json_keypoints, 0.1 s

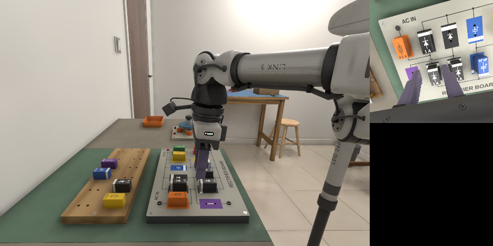R 639 30 79, 8 0 -100, -2 -100 -1, 37. Base. Camera 690 415 307, -4 -96 -29, -100 3 1
{"arm": {"points": [629.0, 29.0, 198.9, 639.3, 57.9, 79.5, 638.4, 1.3, 79.1]}, "base": [0.0, 0.0, 0.000]}

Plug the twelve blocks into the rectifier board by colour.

{"arm": {"points": [666.1, 29.1, 204.0, 689.2, 57.1, 86.1, 688.4, 0.5, 86.1]}, "base": [-0.2, 0.2, 0.000]}
